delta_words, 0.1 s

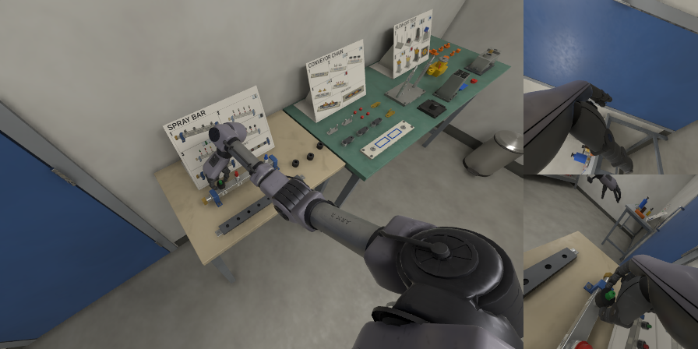R -165 716 442, 0 100 1, -76 1 -65, 19, tips 15 23 124, 23 70 125, 5 44 74, -11 40 66, -27 37 59. L -500 726 -163, -67 72 -18, 66 45 -61, 96, tips 15 12 123, 26 -105 124, 5 -106 125, -16 -106 122, -40 -102 103. Base. Head -53 56. Camera 1655, 0 83 56, 100 0 0

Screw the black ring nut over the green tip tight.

R left 1 up 1 near 2 tipnear 1 ccw 14 close 1t500500500i500500500m500500500r500500500l500500500 L right 0 tipaway 0 B500500500
